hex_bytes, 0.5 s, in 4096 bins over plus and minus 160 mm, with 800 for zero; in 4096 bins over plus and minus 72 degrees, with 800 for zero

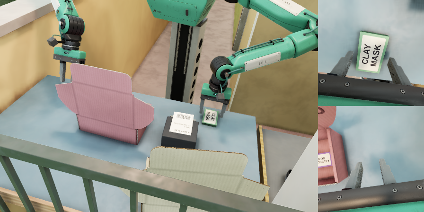R -333 547 833, -13 91 -40, -96 -1 29, 36. L 255 645 790, 0 100 0, -96 0 28, 74. Base. Camera 1461, 3 62 78, 100 -6 0

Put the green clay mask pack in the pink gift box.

800800800800800800ACA8027F98DF7FE7F980060A800800800
